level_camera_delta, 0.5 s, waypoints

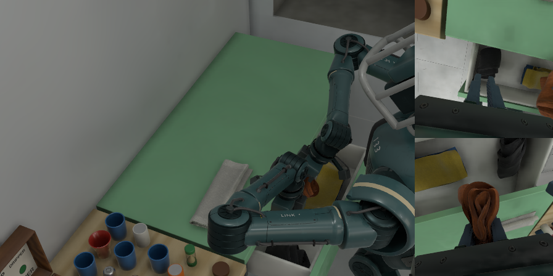R 135 1323 1213, -46 88 10, -40 -11 -91, 24. L 89 1333 1074, -10 99 -1, 46 6 89, 14. Base. Camera 2174, -6 68 73, 100 8 0

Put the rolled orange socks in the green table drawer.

R491627456491496502498 L459462452508500502500 B500500500
